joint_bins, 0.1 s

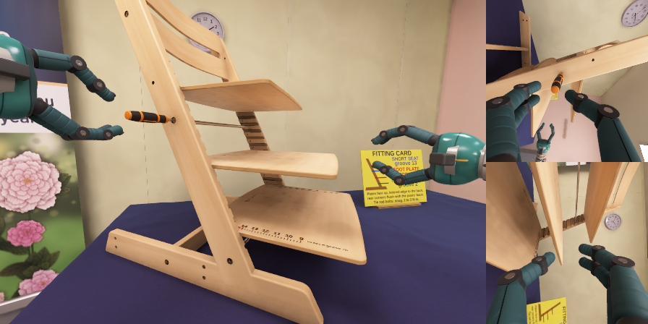R joints 33 77 -35 97 64 11 14, 615 -343 323, 90 45 2, -1 -1 100, 36, tips 0 -27 145, 12 26 147, -12 26 146. L joints 76 89 -74 129 164 31 117, 546 188 419, 88 -48 -5, 8 5 100, 37, tips 0 6 144, 12 -47 147, -12 -50 147. Torso joints 483. Base. Head -4 8. Camera 200 -7 361, 99 -7 -13, -7 -100 0

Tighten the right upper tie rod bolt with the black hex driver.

132 127 138 132 131 113 127 73 128 128 128 128 128 128 128 128 128 128 128 128 128 128 128 128 76 128 128 128 128 128 128 128 128 128 128 128 128 128 128 128
